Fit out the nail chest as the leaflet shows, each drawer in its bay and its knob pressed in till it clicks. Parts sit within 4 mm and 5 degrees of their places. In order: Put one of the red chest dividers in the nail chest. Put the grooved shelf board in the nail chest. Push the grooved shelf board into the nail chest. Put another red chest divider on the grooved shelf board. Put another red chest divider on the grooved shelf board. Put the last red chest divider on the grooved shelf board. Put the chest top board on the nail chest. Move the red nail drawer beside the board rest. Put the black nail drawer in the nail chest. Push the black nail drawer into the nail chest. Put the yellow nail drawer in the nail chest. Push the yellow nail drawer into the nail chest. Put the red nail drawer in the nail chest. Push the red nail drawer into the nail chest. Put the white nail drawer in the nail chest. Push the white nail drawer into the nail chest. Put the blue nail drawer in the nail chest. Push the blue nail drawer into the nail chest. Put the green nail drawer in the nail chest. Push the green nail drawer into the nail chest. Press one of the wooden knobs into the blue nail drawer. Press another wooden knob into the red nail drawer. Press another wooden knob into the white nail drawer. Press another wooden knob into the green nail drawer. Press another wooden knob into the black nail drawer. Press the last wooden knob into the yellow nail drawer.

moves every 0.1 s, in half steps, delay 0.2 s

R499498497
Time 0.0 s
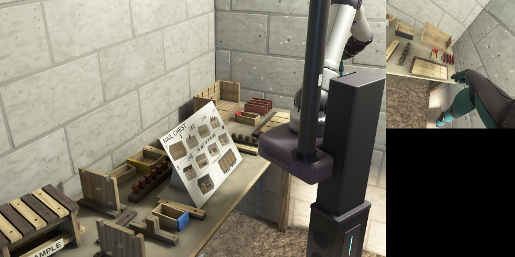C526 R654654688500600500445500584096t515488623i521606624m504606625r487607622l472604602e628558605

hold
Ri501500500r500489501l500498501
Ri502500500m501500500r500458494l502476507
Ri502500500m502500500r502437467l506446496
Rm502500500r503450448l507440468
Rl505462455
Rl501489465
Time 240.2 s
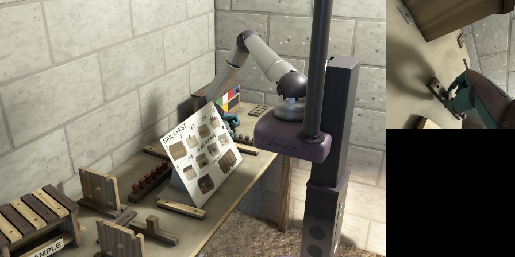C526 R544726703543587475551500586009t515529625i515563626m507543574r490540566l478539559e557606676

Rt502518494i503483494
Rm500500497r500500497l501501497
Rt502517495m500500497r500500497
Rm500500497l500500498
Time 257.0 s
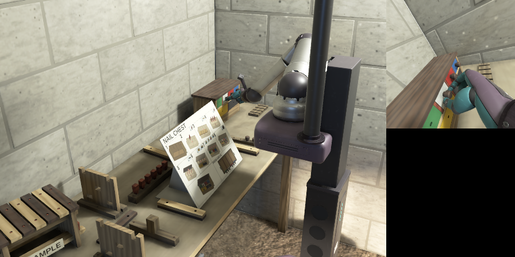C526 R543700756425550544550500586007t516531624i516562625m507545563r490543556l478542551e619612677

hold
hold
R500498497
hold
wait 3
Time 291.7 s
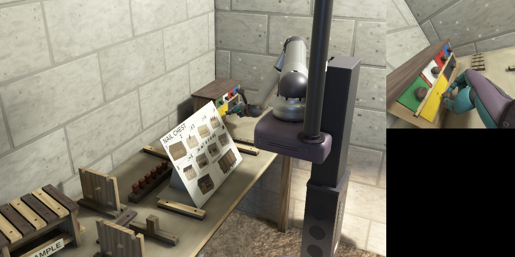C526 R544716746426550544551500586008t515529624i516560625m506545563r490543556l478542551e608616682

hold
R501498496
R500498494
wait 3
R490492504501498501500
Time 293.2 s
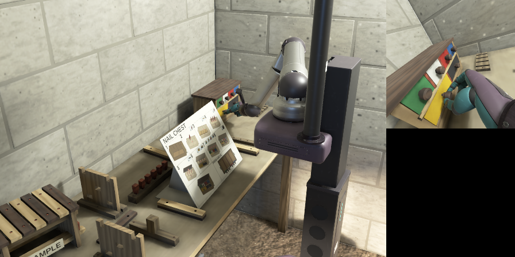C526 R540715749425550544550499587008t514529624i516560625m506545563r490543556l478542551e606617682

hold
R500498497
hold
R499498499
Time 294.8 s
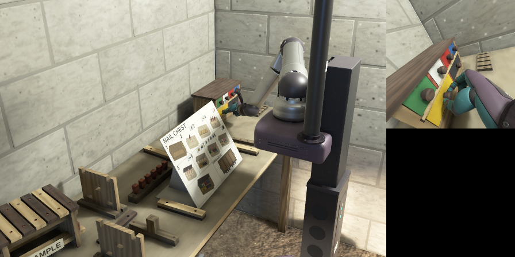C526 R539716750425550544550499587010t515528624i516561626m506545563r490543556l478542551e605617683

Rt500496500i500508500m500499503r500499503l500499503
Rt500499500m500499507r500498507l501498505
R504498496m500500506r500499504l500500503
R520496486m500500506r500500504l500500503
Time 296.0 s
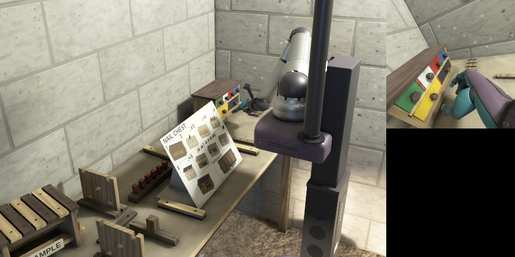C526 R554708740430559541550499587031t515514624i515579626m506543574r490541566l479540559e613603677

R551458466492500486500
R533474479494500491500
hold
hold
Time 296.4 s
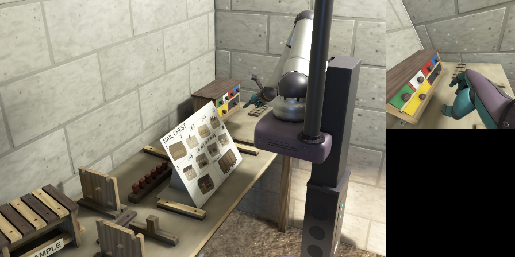C526 R566699733437569537550499587032t515514624i515579626m506543574r490540566l478539560e615586668

hold
hold
hold
hold
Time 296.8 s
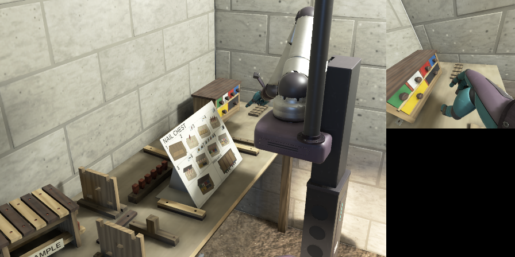C526 R568698732439570536550500587032t515514624i515579626m506543574r490540566l478539560e615583666

hold
hold
R500498497
hold
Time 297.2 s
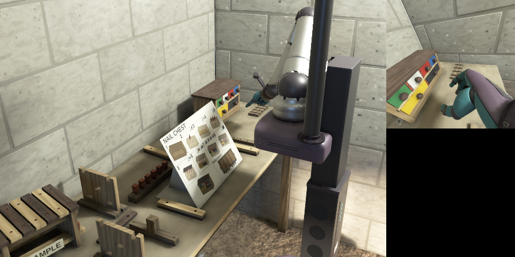C526 R568698732439570536550500587032t515514624i515579626m506543574r490540566l478539560e615583666

hold
hold
hold
hold
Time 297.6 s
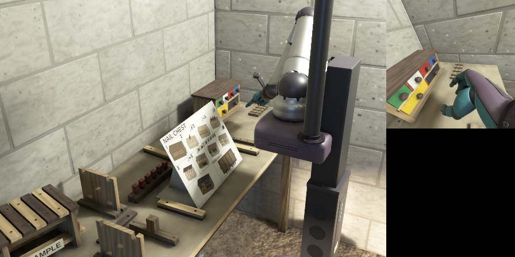C526 R568698732439570536550500587032t515514624i515579626m506543574r490540566l478539560e615583666

done
